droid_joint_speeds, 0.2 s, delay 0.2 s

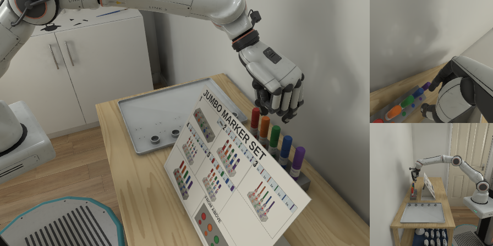R joints 36 44 58 -49 59 41, 668 -538 224, 0 -5 -100, 23 -97 5, 21, tips 21 37 176, 22 96 178, 9 62 105, -14 57 94, -30 55 85. Torso joints 496. Base. Camera 130 -900 715, 44 63 -64, 79 -61 -6

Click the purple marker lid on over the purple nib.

[0.00, 0.00, 0.00, 0.00, 0.00, 0.00, 0.85, 0.000, 0.000, 0.000, 0.000, 0.000, 0.000, 0.000, 0.000, 0.000, 0.000, 0.000, 0.000, 0.000, 0.000, 0.000, 0.000, 0.000, 0.000, 0.00]
